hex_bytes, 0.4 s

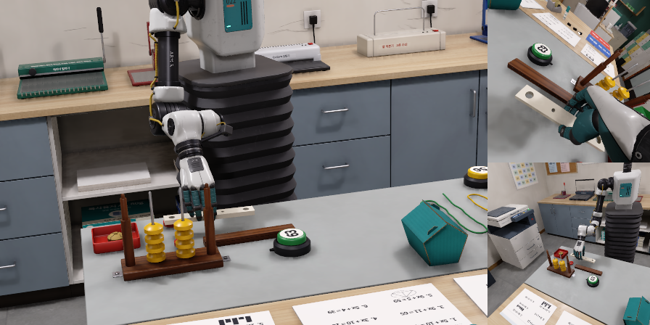R -126 737 1828, 7 100 2, 23 0 -97, 27, tips 16 25 125, 21 67 126, 4 67 125, -13 66 121, -28 63 109. Base. Camera 1590, -2 32 95, 100 6 0

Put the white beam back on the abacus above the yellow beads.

6DE9F0418800800800DFD800800800800800800800800800800800800800800800800800800
